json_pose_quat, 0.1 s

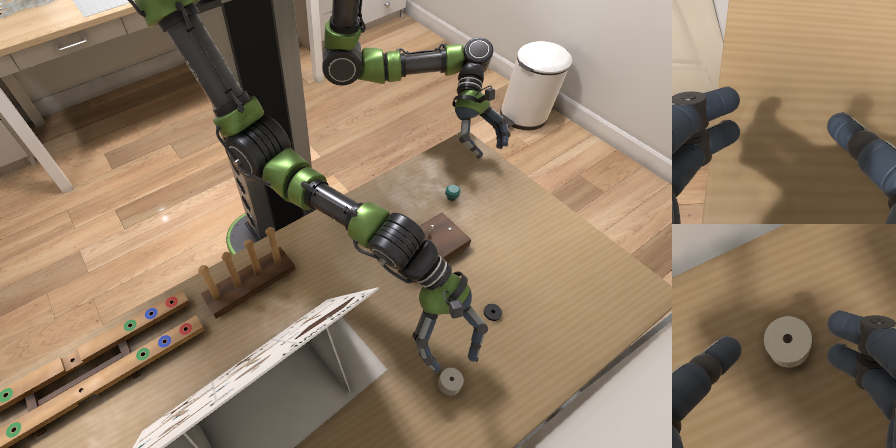R 779 -82 80, 65 -28 -71, -40 -91 -1, 54, tips 0 -36 146, 12 35 147, -12 35 147. L 426 376 61, 82 -9 -57, -10 -99 0, 55, tips 0 37 145, 12 -36 146, -12 -36 146. Base. Camera 929 -399 874, -52 32 -80, 56 83 -4
{"right": {"position": [0.779, -0.082, 0.080], "rotation": [0.076, 0.903, -0.192, 0.376], "gripper": 0.054, "thumb": [0.000, -0.036, 0.146], "index": [0.012, 0.035, 0.147], "middle": [-0.012, 0.035, 0.147]}, "left": {"position": [0.426, 0.376, 0.061], "rotation": [0.025, 0.885, -0.046, 0.462], "gripper": 0.055, "thumb": [0.000, 0.037, 0.145], "index": [0.012, -0.036, 0.146], "middle": [-0.012, -0.036, 0.146]}, "base": [0.000, 0.000, 0.000]}

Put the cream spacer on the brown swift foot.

{"right": {"position": [0.780, -0.083, 0.079], "gripper": 0.055, "thumb": [0.000, -0.037, 0.146], "index": [0.012, 0.036, 0.147], "middle": [-0.012, 0.036, 0.147]}, "left": {"index": [0.012, -0.035, 0.147], "middle": [-0.012, -0.035, 0.147]}}
